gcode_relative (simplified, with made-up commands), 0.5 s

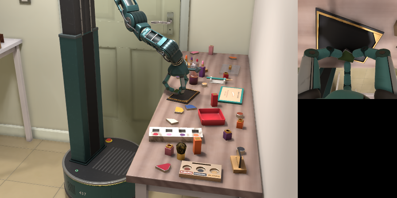R 532 -169 20, 0 0 -100, -30 -95 0, 31, tips 0 -23 136, 21 12 137, -21 12 137. Base. Camera 1067 -1699 710, -37 83 -41, 91 41 0

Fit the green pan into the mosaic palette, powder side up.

G91 G1 X-0.1 Y-0.1 Z-8.0 A0.0 B0.0 C0.0 S15.9
